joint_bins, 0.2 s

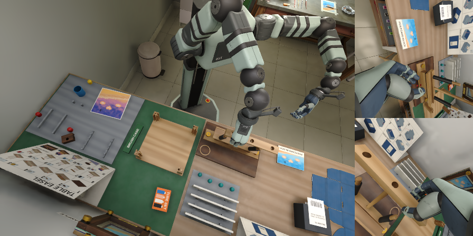R joints 157 -13 3 97 4 -41 46, 535 -148 332, -15 21 -96, 76 -60 -25, 22, tips 13 20 104, 18 55 105, 4 55 105, -10 55 102. L joints 104 73 70 101 35 -32 40, 512 225 243, 13 -99 -4, -35 -8 93, 20, tips 12 -23 105, 18 -55 105, 3 -55 105, -10 -56 102. Torso joints 763. Base. Camera 642 -469 962, -38 17 -91, 34 94 3

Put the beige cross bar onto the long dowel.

127 128 129 130 128 130 129 23 128 128 128 128 128 128 128 128 128 128 128 128 128 128 128 128 128 128 128 61 128 128 128 128 128 128 128 128 128 128 128 128 128 128 128 128
